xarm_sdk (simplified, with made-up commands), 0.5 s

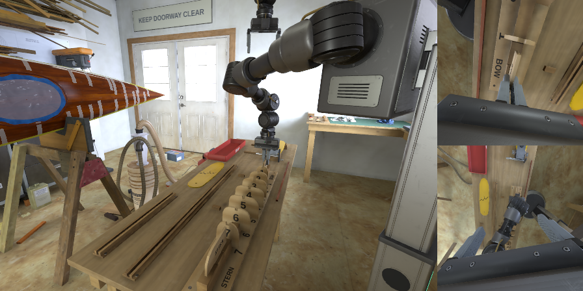R 500 0 601, 0 0 -100, -65 -76 0, 110. L 446 -6 91, 0 0 -100, 88 48 0, 5. Base. Camera -179 776 455, 76 -59 -28, -62 -79 0
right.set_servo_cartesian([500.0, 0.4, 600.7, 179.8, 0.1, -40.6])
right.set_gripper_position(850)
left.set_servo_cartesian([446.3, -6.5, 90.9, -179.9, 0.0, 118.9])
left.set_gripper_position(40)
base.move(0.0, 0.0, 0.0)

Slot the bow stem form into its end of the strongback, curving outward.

right.set_servo_cartesian([499.9, 0.3, 600.7, 179.8, 0.1, -40.6])
left.set_servo_cartesian([446.7, -6.6, 80.3, -179.9, 0.1, 118.8])
left.set_gripper_position(2)
